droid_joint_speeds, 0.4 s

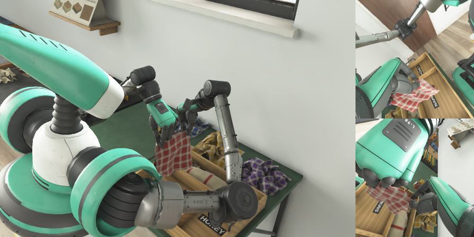R joints 72 29 -42 103 88 -93 -23, 454 -26 277, 1 0 -100, 6 100 0, 0, tips 15 37 125, 17 51 125, 7 45 63, -10 43 56, -22 42 51. L joints 67 23 -42 123 85 -96 -4, 336 -26 280, 0 0 -100, 0 100 0, 0, tips 15 -39 125, 16 -54 126, 6 -45 63, -10 -43 56, -22 -42 51. Torso joints 238. Base. Camera -243 -641 888, 62 59 -52, 70 -71 5

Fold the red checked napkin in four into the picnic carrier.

[-0.11, 0.20, 0.12, 0.10, 0.09, -0.04, -0.10, 1.00, 0.000, 0.000, 0.000, 0.000, 0.000, 0.000, 0.000, 0.000, 0.000, 0.000, 0.000, 0.000, 0.000, 0.000, 0.000, 0.06, -0.19, -0.17, -0.10, -0.15, 0.07, 0.08, 1.00, 0.000, 0.000, 0.000, 0.000, 0.000, 0.000, 0.000, 0.000, 0.000, 0.000, 0.000, 0.000, 0.000, 0.000, 0.000, 0.000, 0.000, 0.000, 0.000]
